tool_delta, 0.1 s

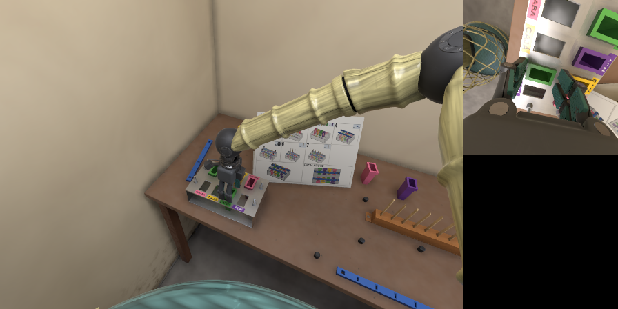R -7 661 481, -1 100 0, 41 0 91, 61. Base. Camera 778, 0 71 71, 100 0 0

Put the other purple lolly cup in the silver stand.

R478511468500500500500 B500500500
